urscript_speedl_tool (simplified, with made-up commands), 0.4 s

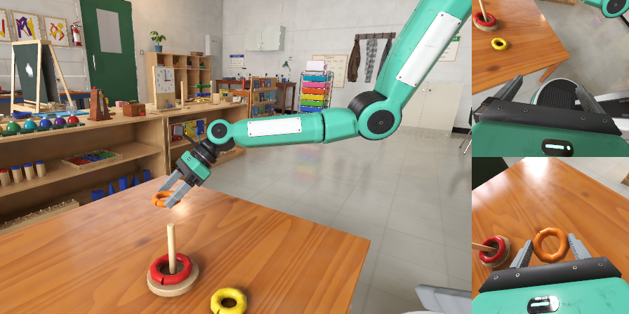R -167 303 627, -65 69 -30, -42 0 91, 72. L 243 179 217, -6 60 80, 93 -26 27, 110. Camera 931, 1 30 95, 100 -3 0

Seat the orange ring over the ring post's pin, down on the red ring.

right: speedl(in_tool([0.097, -0.201, -0.054, 0.26, -0.02, -0.26]), a=5)
right: rq_move(119)
left: speedl(in_tool([0.000, 0.000, 0.000, 0.00, 0.00, 0.00]), a=5)
left: rq_move(0)
